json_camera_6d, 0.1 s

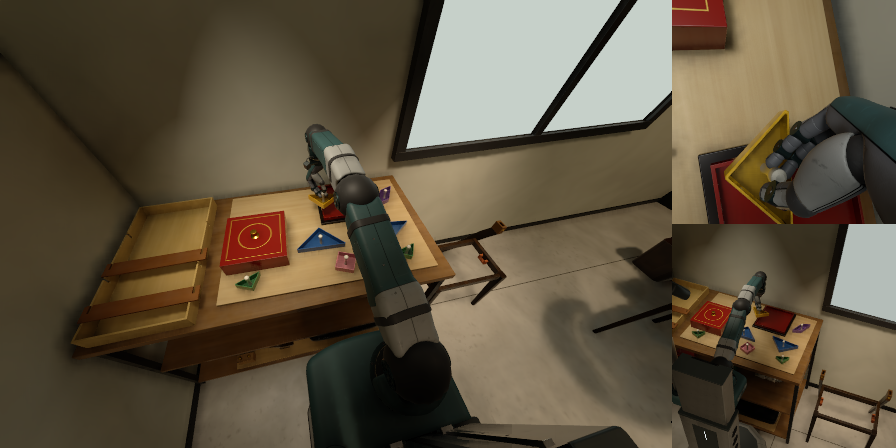R -53 -124 913, 44 80 40, -62 -5 78, 12, tips 15 34 125, 24 61 126, 6 61 125. Base. Camera 731, 0 -66 -75
{"arm": {"position": [-0.053, -0.124, 0.913], "rotation": [-0.645, 0.596, -0.478, -0.622, -0.047, 0.782], "gripper": 0.012, "thumb": [0.015, 0.034, 0.125], "index": [0.024, 0.061, 0.126], "middle": [0.006, 0.061, 0.125]}, "base": [0.000, 0.000, 0.000]}

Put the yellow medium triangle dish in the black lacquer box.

{"arm": {"position": [-0.041, -0.123, 0.912], "rotation": [-0.796, 0.469, -0.383, -0.497, -0.145, 0.855], "gripper": 0.009, "thumb": [0.015, 0.036, 0.124], "index": [0.024, 0.059, 0.126], "middle": [0.006, 0.060, 0.124]}, "base": [0.000, 0.000, 0.000]}
